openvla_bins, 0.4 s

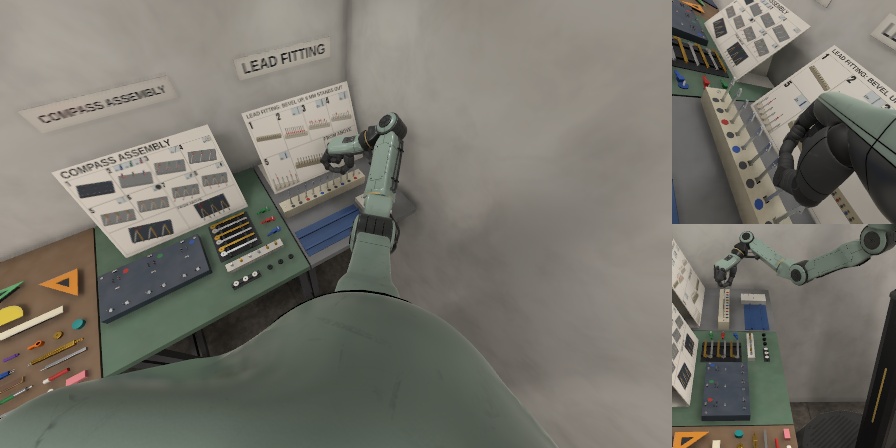R -9 -193 885, -23 51 83, -92 -38 -2, 0, tips 22 50 128, 26 62 129, 8 54 76, -14 52 67. Base. Head 14 56. Camera 1531, 0 -56 -83

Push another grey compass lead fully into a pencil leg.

125 130 129 128 128 128 1 128 128 128 128 128 128 128 128 128 128 128 128 128 128 128 128 128
